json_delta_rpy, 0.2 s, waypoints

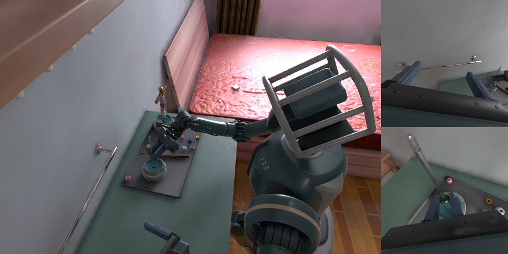R 569 -67 902, 49 59 -64, 76 -65 -1, 24. L 367 393 1157, 98 -16 -14, -19 -97 -16, 110. Base. Camera 151 594 1769, 26 -69 -68, -94 -34 0

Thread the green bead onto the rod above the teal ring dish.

{"right": {"position": {"x": -0.3, "y": 0.9, "z": -35.0}, "rotation": {"roll": 0.1, "pitch": 0.0, "yaw": 0.1}, "grip": 0.01}, "left": {"position": {"x": 0.0, "y": 0.2, "z": 0.0}}, "base": {"forward": 0.0, "left": 0.1, "turn_left": 0.0}}
